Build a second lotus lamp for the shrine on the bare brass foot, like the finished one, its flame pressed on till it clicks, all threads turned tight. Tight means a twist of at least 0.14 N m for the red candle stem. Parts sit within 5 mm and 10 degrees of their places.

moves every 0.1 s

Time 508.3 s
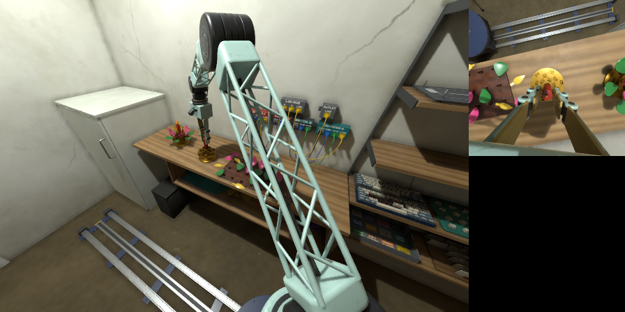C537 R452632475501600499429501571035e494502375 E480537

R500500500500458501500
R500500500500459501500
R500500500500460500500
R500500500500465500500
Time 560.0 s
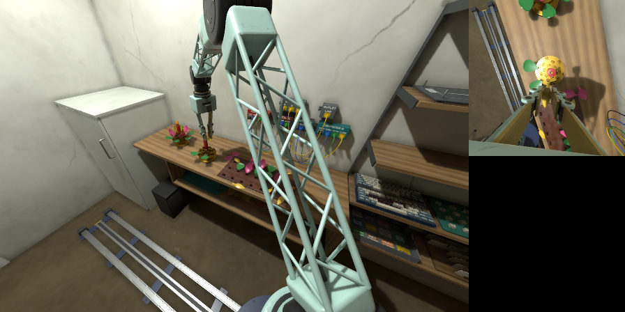C537 R459619463500600500580500560024e500488363 E480537

R478500511500462501500
R478500511500463501500
R478500514501464501500
R476502515501465501500
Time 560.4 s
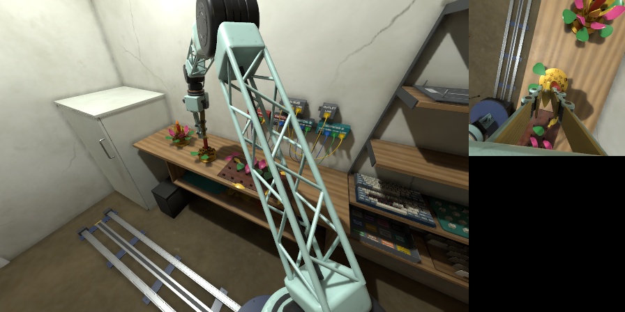C537 R449618468500600499531501595024e494494367 E480537

R475504515501471501500
R477509514501479500500
R484512510501488500500
R492514505501495501500
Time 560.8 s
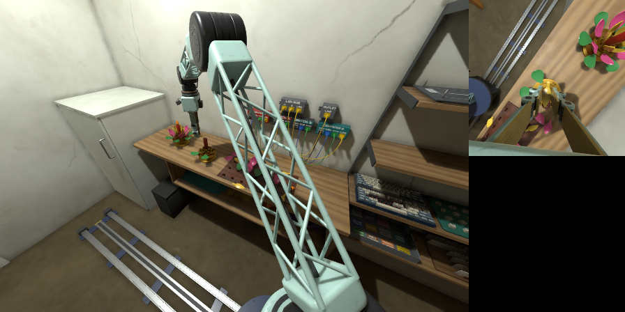C537 R440621474501600499499501600024e489502372 E480537

R498515502
R500516501
R501515500
R503513499500500500500
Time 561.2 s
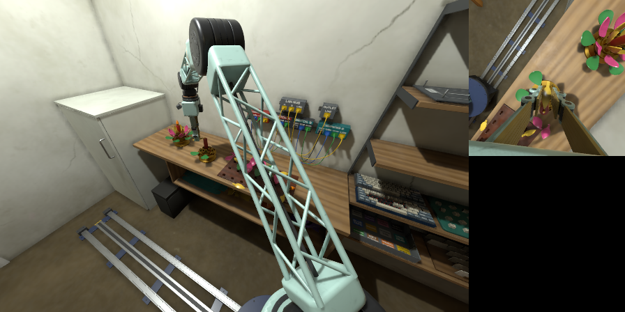C537 R439627474500600500498500600024e488504374 E480537

R505511500
R507511501
R509509500
R509507500
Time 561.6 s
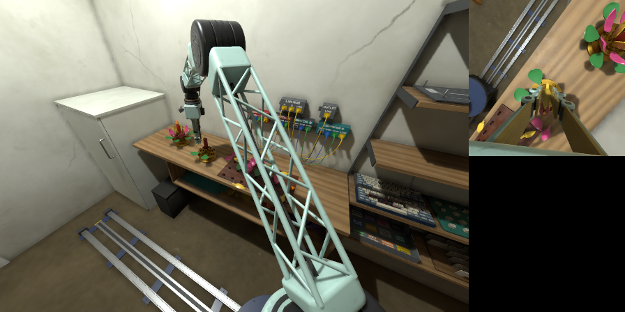C537 R442632474500600500498500600024e489505375 E480537

R508504500
R505502500
R502501500500500497500
R499501500500499493500
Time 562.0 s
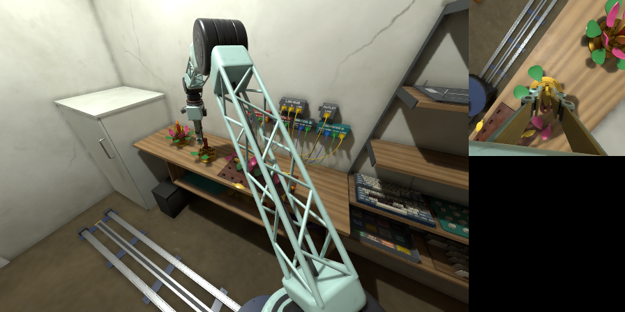C537 R444633474501600500498500600024e490505375 E480537

R497502500500498486500
R496502500501498481500
R495504500501498478500
R496503500501498477500
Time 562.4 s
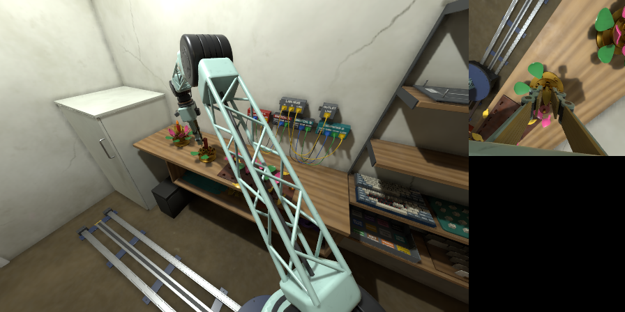C537 R443633474519598500496501600024e479513376 E480537

R496503500501497477500
R496504499501497477500
R497504499501497477500
R497505500501498477500
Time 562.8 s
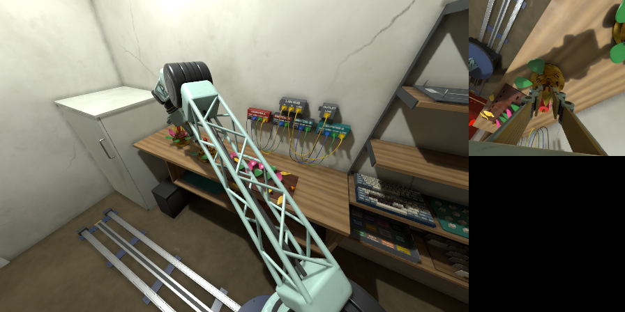C537 R442635474549587502492502600024e464529378 E480537

R497503500500498481500
R498503500500498485500
R500501499501499490500
R499501500501499494500
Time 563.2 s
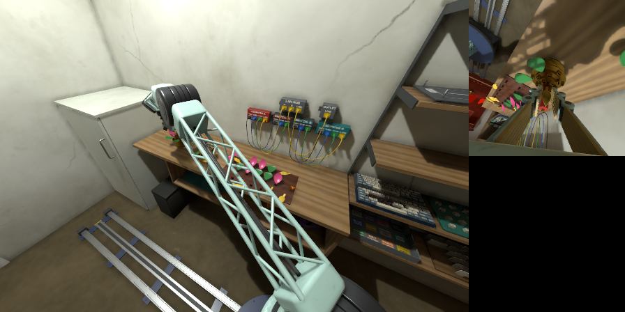C537 R441636474565576503490504599024e454543379 E480537

hold
R500500500500500498500
hold
hold
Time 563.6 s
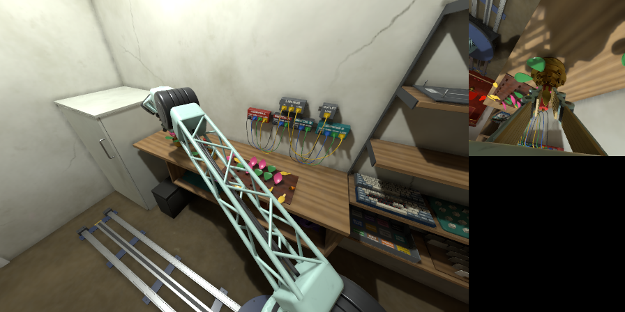C537 R441636474568573504490504599024e453545379 E480537

R500500500
hold
hold
hold
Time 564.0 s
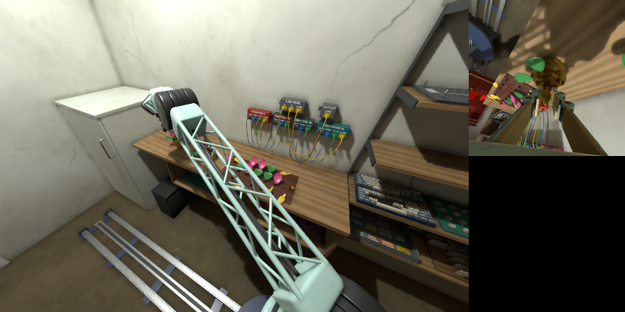C537 R441636474568573504490504599024e453546379 E480537

R500500499500497500500
R500500497500493501500
R500499494500486502500
R500499492499480503500
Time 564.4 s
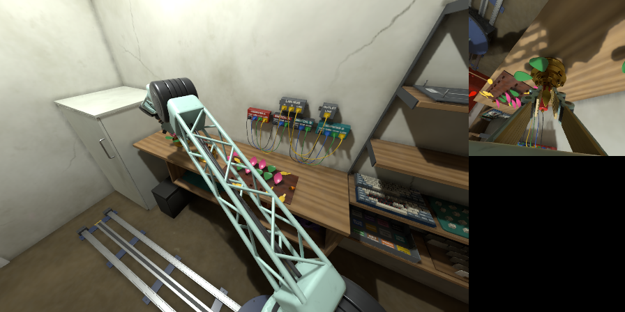C537 R441636473566574512477504597024e453538375 E480537

R500498489499476504500
R500498489499474505500
R500498490499479505500
R500499492498485504500
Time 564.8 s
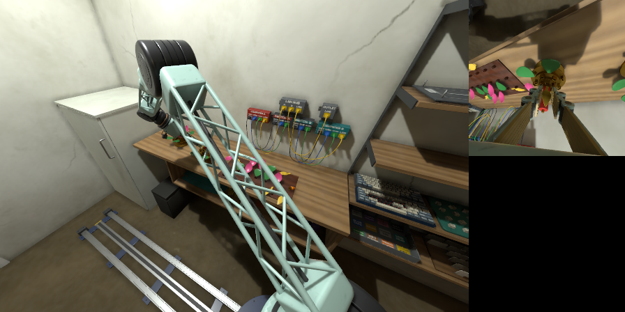C536 R441636469556576532447504585024e458514363 E480537

R500500496498492503500
R500499498499495502500
R500500500
hold
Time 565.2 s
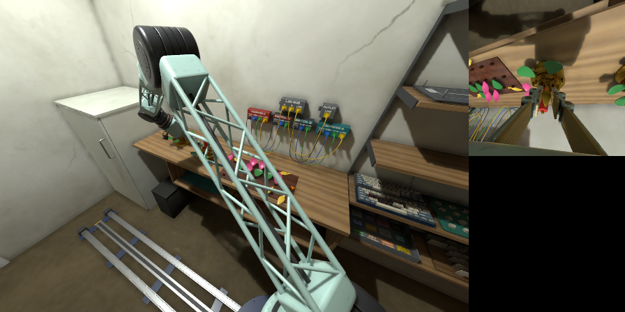C537 R441636468553577535441503581024e461509360 E480537

hold
hold
hold
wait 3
R500501500501500499500
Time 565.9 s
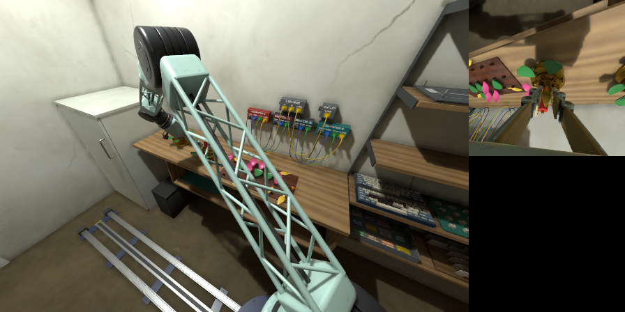C537 R441636468553578535442503581024e461509360 E480537

R499502500
R499503500501500499500
R500503500
R500505500
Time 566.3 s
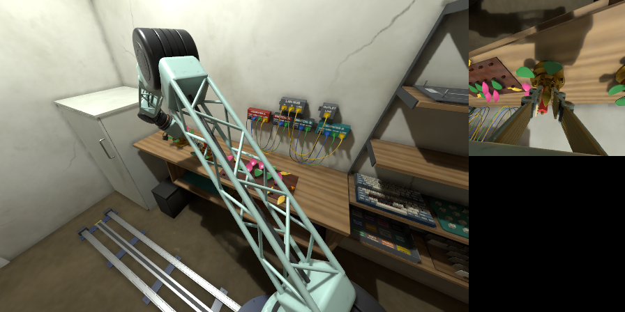C537 R441637468553577535442503581024e460510360 E480537

R500506500
R500506500
R500506500
R500506500
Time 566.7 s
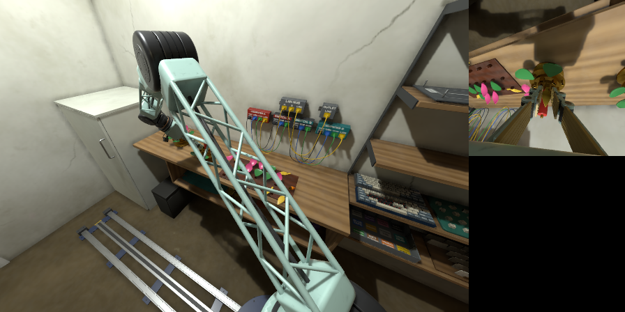C537 R441639468554577536442503581024e459511361 E480537

R500505500
R500503500
R500501500
hold
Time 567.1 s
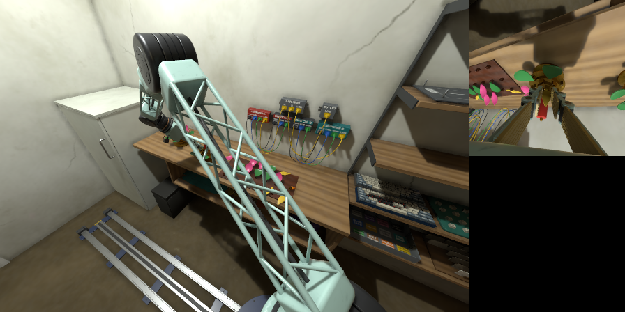C537 R441640468554577536442503581024e459511361 E480537

hold
R500500500500500500508
hold
hold
hold
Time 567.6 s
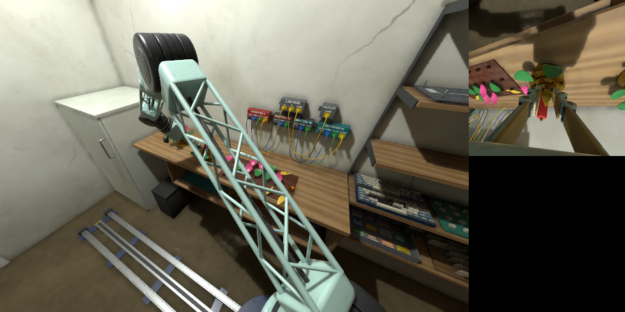C537 R441640468554577536442503581032e459511361 E480537

hold
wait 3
R497495498
R494490496
R493484494
